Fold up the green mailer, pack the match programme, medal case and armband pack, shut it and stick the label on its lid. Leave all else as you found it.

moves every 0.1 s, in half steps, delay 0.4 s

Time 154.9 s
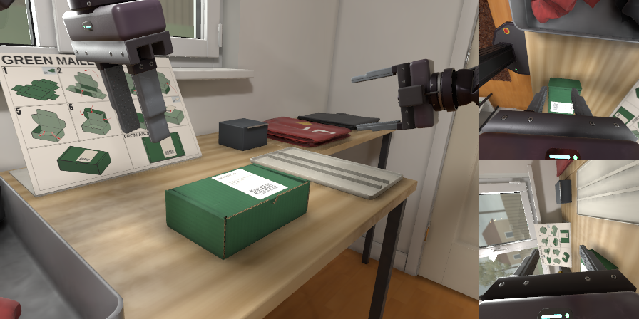C517 R562518409426526562519597482080e659455401 L479520340518597519427500568048e455435256

hold
hold
hold
hold
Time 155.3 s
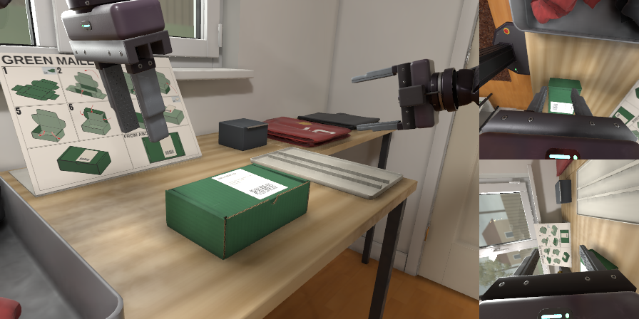C517 R562518409426526562519597482080e659455401 L479520340518597519427500568048e455435256

hold
hold
hold
hold
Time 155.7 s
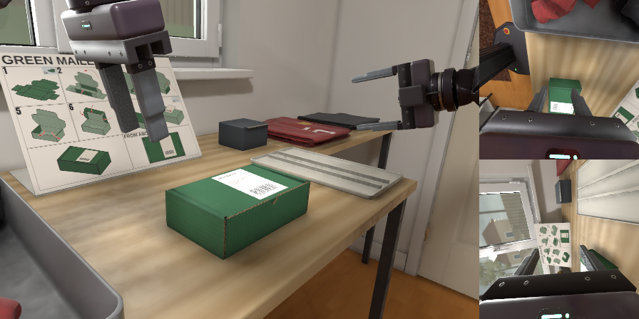C517 R562518409426526562519597482080e659455401 L479520340518597519427500568048e455435256

done
